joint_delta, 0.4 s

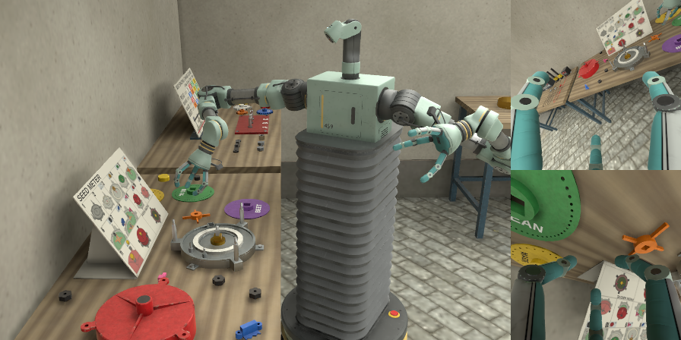R joints 61 81 -77 128 70 -90 46, 433 -459 85, 45 -28 -85, 77 60 22, 65, tips 0 -41 147, 35 20 147, -35 20 146. L joints -28 61 60 135 -87 68 -132, 364 340 333, 71 -64 -29, -69 -72 -11, 142, tips 0 82 147, 71 -41 147, -71 -41 147. Torso joints 373. Base. Camera 1769 741 844, -77 -52 -37, -55 84 -3

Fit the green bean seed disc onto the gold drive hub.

R516580515391784515260501t500500500i500500500m500500500 B500500500
